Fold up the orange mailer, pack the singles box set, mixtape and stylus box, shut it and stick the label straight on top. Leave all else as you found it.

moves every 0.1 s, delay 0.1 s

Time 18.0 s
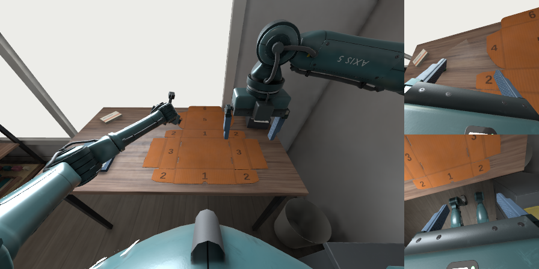C541 R530566323500600499600500496110e599521297 L452604407475562575589545492110e420572305

L491512483483488484500e498493503
L488510482483490487500e496493502
L487508482483493488500e494494501
L487507482484495490500e493495500
L487506482485497491500e492496499
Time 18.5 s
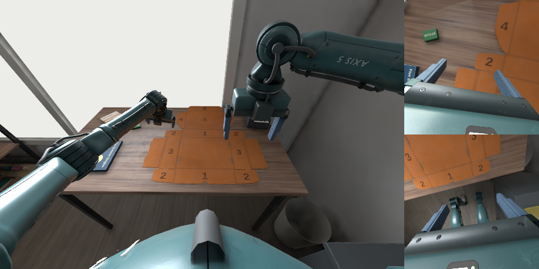C541 R530566322500600499600500496110e599520297 L446610397485588546599517501110e418568307

L488504483487499492500e492496499
L490502485489500493500
L492501488491500494500
L493501490493501495500
L495500492494501496500
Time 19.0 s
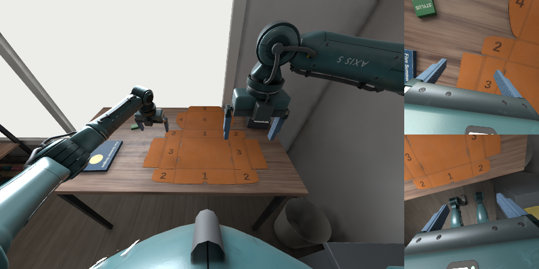C541 R530566322500600499600500496110e599521297 L441612390496596527600505500110e414567306

L496500494496500497500
L498500497498500499500
hold
hold
hold
hold
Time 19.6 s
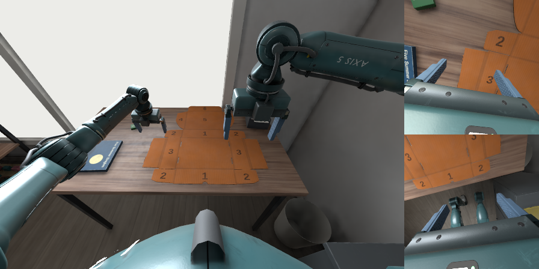C541 R530566322500600499600500496110e599521297 L439612387500598521600500498110e413567305

R497501499499501501500
R493503496498502503500
R489505494496504506500
R484507491494506508500e502504500
R480508489493508510500e501503500
R475507486491510511500e500504501
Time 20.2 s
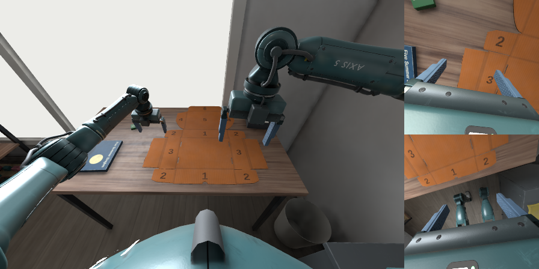C541 R525568320492599494599507490110e598522297 L439612387500598521600500499110e413567305

R472507483488513513500e500509502
R468506481485515514500e501510502
R465503481482517516500e500510502
R462499480479520516500e500511502 L500500500
R461495481476523516500e499511502
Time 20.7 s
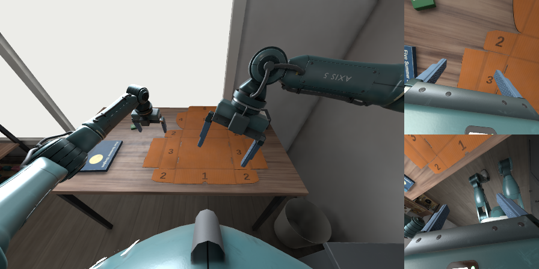C541 R508571311464590476589525461110e598526298 L439612387500598521600500498110e413567305

R461491483472525515500e500514502
R461488487468527515500e500517502
R461485493465530514500e501517501
R463483500461532513500e500516501 Le500501500
R467482508457532512500e501517501
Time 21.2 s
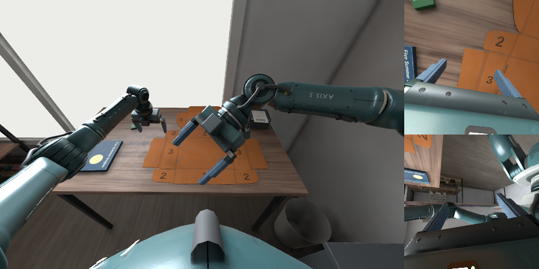C541 R487566303427557462550508414110e598534300 L439612387500598521600500499110e413567305

R472486517454533510500e501516500
R477492526451534508500
R484499533449534507500
R491509538447534506500
R497521541446535505500
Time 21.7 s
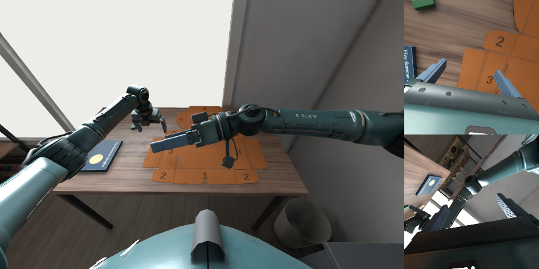C541 R472560313402517488498433426110e598543300 L439612387500598521600500498110e413567305

R504532542446536504500
R511539543448536504500
R516541551450539505500
R521532565456542507500
R526516583462545511500
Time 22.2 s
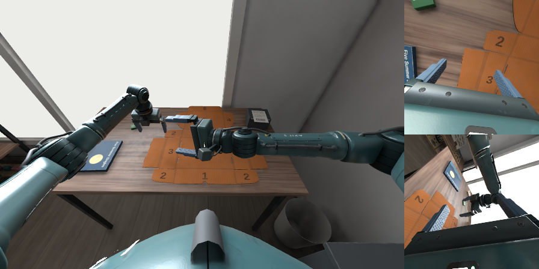C541 R475577338411522539488404527110e596553299 L439611387500598521600500498110e413567305

R531502590467545514500e477517508
R535497581471542516500e476515508
R538501567471539517500e476514507
R538508553470536517500e476514505
R535517536469532517500e477514504
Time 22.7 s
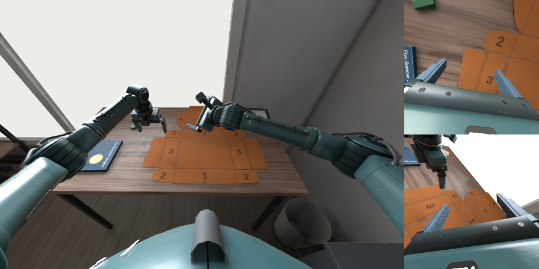C541 R492581381451544575551444566110e585562303 L439611387500598521600500499110e413567305

R531523523469530517500e478513503
R525528512469527517500e479512502
R518529501469523516500e481511500
R513529493470519515500e483510500
R507528488472516514500e485509499
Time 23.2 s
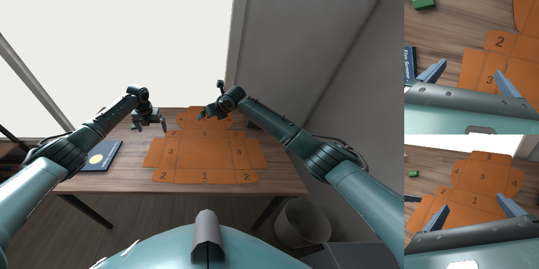C541 R508594392470574560591503542110e573569304 L439611387500598521600500499110e413567305

R503525485475513512500e486508499
R500521484478511510500e488506499
R498517485480509509500e490505499
R497514486483507508500e492504500
R498510488487505506500e494503499
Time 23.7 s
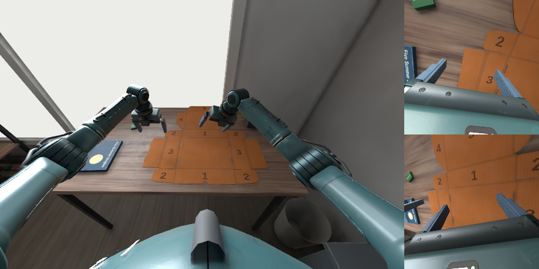C541 R509607384462588529592537509110e566573304 L439612387500598521600500499110e413567305

R498506491491503504500
R498504495495501502500
hold
R500500500500500500500
hold
